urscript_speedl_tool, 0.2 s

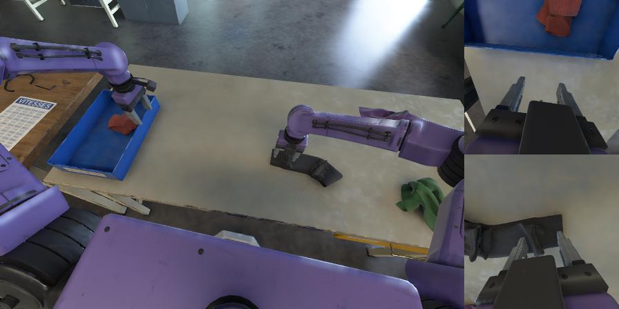R 208 611 345, 2 100 -1, -96 2 27, 62. L -335 501 461, 0 100 0, 26 0 97, 66. Base. Head 12 60. Camera 1467, 0 87 50, 100 0 0

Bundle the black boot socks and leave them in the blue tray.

speedl(in_tool([0.002, 0.000, 0.018, 0.00, 0.00, 0.00]), a=5) # right
rq_move(88) # right
speedl(in_tool([-0.191, -0.002, -0.001, 0.02, 0.02, 0.10]), a=5) # left
rq_move(75) # left
set_base([0.000, 0.000, 0.00])
set_head([0.00, 0.00])
